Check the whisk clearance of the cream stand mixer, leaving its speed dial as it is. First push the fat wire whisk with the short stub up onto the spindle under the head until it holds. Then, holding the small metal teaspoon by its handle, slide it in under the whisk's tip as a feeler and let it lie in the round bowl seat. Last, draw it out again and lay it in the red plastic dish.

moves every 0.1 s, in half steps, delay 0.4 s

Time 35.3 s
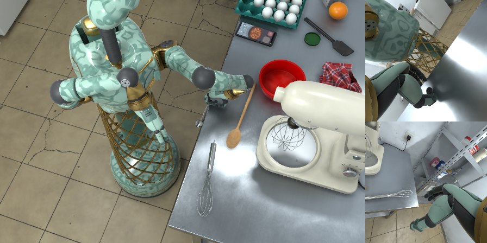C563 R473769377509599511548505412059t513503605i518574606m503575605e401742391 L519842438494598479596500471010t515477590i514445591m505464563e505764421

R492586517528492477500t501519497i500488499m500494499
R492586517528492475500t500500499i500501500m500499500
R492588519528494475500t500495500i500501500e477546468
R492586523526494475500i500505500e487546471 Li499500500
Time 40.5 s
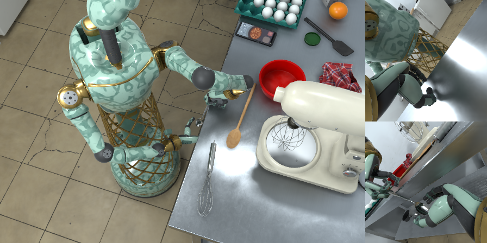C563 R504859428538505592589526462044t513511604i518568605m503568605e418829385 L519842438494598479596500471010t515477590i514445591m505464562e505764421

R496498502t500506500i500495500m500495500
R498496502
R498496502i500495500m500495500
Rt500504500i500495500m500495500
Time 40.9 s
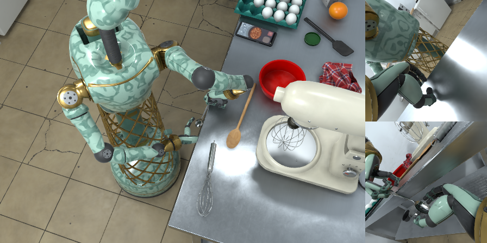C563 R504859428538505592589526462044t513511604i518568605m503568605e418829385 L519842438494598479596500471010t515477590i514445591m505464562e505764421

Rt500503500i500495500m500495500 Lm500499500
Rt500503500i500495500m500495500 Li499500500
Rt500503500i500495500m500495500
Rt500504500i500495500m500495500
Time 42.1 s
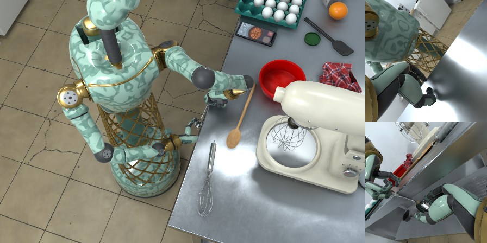C563 R504858428538505592589526462021t513519604i518555606m504550605e418829385 L519842438494598479596500471011t515477590i514444592m505463562e505764421

Rt501509498i500493498m500498498
Rt500506500i500494500m500498500
Rt500505500i500495500
Rt499502501i500497501 L498496502
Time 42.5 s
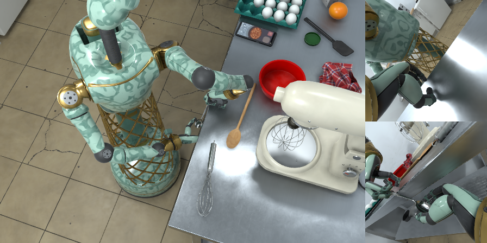C563 R504858428538505592589526462018t513519604i518555606m504544606e418829385 L519842438494598479596500471010t515477590i514444592m505464563e505764421

Rt500499500i500499499 L500494504
Rt500506498i500495498m500498498 L501490506
Rt501513496i499491496m500496497 L503486508m500499500
Rt502516495i499490496m500495497 L503486508
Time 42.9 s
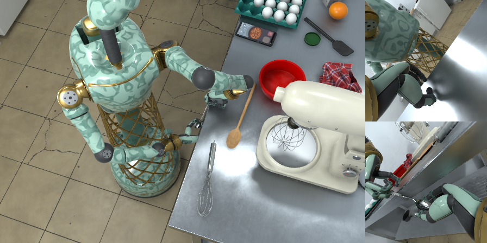C563 R504858428538505592589526462009t513525604i518550606m504542606e418829385 L519842438494598479596500471010t515477590i514445592m505464562e505764421

Rt501513496 L503486508
Ri500494498 L503486508
Rt500506498 L505486508
Rt499497503i501502502m500503502 L505482508
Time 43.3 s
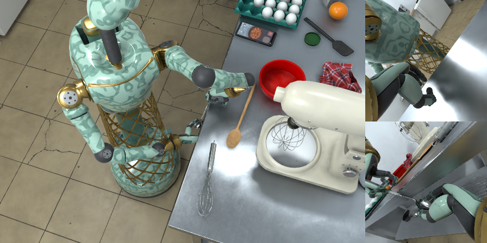C563 R504858428538505592589526462000t513533602i517544603m503539603e418829385 L520839439494598479596500471010t515477590i514445592m505463562e505763422

Ri500501502 L507478511
Rt499499503i500500502m500503502 L505480512
Rt500503501i500497501 L503484508
Rt500505500
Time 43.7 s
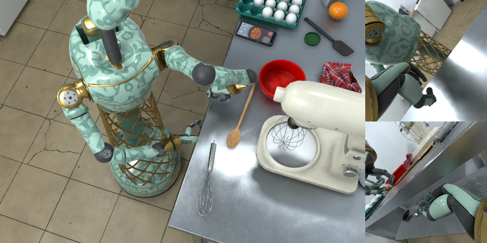C563 R504858428538505592589526462000t513535602i518543604m503539603e418829385 L521836440494598479596500471010t515477590i514445592m505463562e506761423

Rt501507498i499495498m500498499
Rt501511496i499492497m500497498
Rt501504498i499497498m500499499
Ri500497499
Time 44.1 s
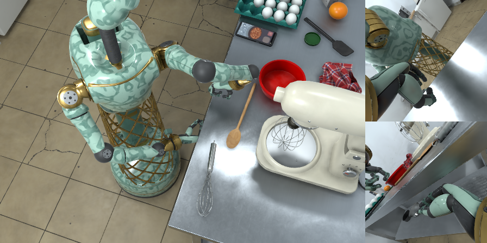C563 R504858428538505592589526462000t513534605i518543606m503542605e418829385 L523833442494598479596500471010t515477590i514445592m505463562e506760425

hold
Rt501504499
hold
hold
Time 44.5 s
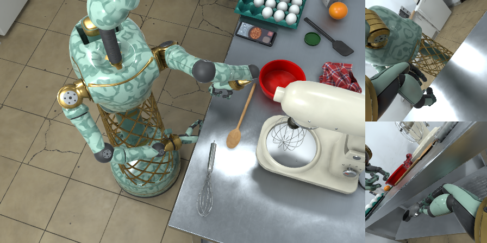C563 R504858428538505592589526462000t512535604i518543605m503541605e418829385 L523833442494598479596500471010t515477590i514445592m505463562e506760425

hold
hold
hold
R494500501 L496496500
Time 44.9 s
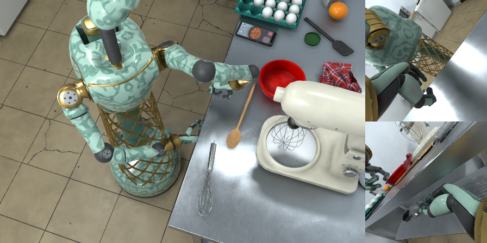C563 R504858428538505592589526462000t512535604i518543606m503541605e418829385 L523833442494598479596500471010t515477590i514445592m505463562e506760425

R481498494t500503499 L491486493
R466498483 L486474481
R441496468 L479462468
R421496455 L472456459
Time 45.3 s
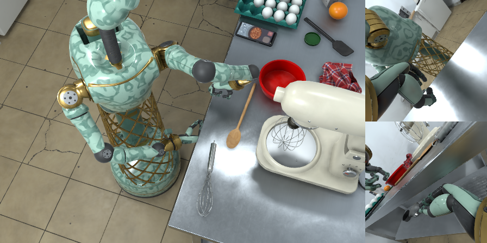C563 R504858428538505592589526462000t512535604i518543606m503541605e418829385 L523833442494598479596500471010t515477590i514445592m505463562e506760425

R412496446 L465464453500496500500
R412494440 L461480450500492500500
R417494434 L459490446498490502500e463490494
R421494429 L458494444498490502500e468482505
